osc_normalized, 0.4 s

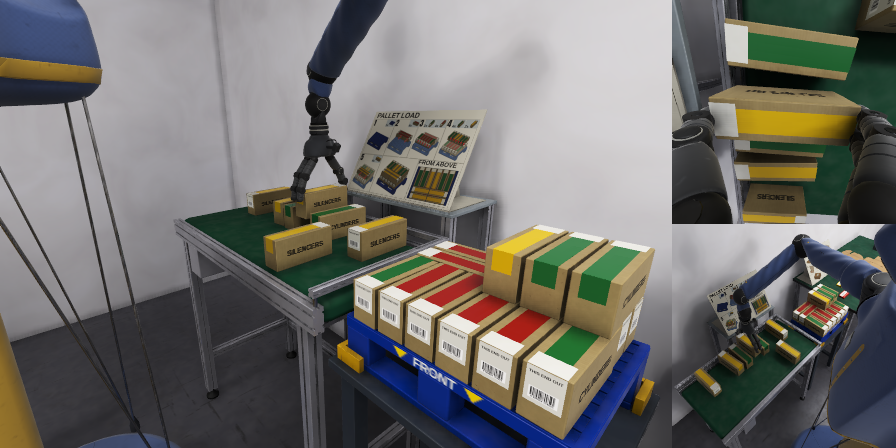R 692 -362 127, 1 0 -100, -91 42 -1, 152, tips 0 -96 173, 15 96 174, -15 96 174. Base. Camera -343 -879 372, 87 39 -30, 41 -91 -2

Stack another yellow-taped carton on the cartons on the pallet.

[-0.180, -0.250, 0.435, 0.000, 0.000, 0.000, -1.00, 0.000, 0.000, 0.000, 0.000, 0.000, 0.000, 0.000, 0.000, 0.000, 0.000, 0.000, 0.000]
